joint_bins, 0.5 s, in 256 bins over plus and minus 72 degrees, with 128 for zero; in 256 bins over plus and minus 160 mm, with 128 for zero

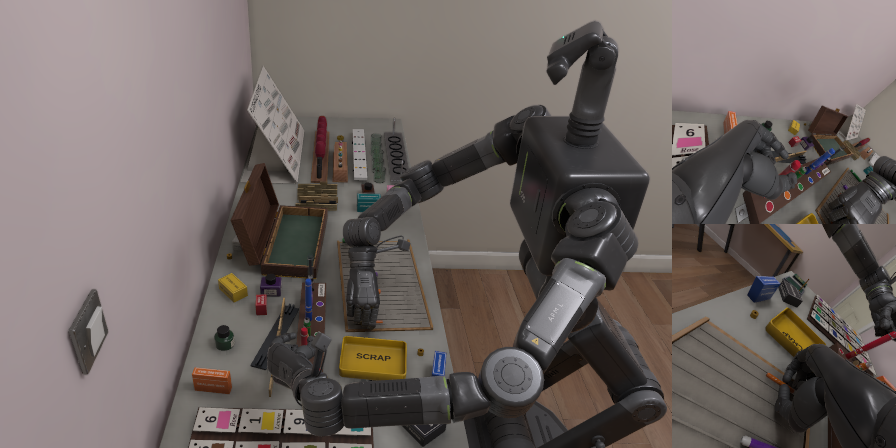R joints 51 18 -68 85 77 -60 -42, 416 57 4, 0 6 -100, -6 100 6, 0, tips 18 41 106, 18 60 108, 6 44 75, -10 40 66, -21 39 59. L joints 53 46 -51 54 139 -65 -12, 564 260 148, -25 -91 -34, -97 25 3, 12, tips 15 -28 125, 15 -66 126, 7 -43 74, -10 -40 66, -21 -39 60. Torso joints 312. Base. Camera 493 1087 980, 0 -83 -56, -100 -2 2

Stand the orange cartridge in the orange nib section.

128 130 129 130 129 127 128 0 128 129 127 128 126 127 128 128 124 128 129 124 129 129 125 128 128 128 128 128 128 128 32 128 128 128 128 128 128 128 128 128 128 128 128 128 128 128 128 128 128 128
